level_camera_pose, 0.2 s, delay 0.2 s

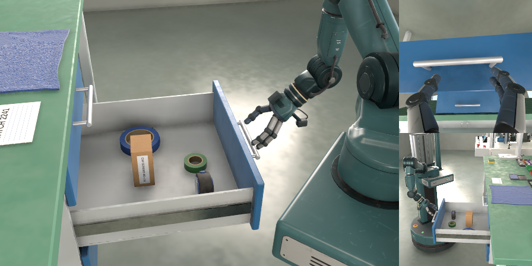R 140 639 881, -70 70 -11, 15 0 -99, 84, tips 0 -50 122, 10 48 123, -10 48 123. Camera 751, 0 59 81, 100 0 0
R535660470430570489515500401084t500500500i500500500m500500500

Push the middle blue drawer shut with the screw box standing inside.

R532660470430570489515500401084
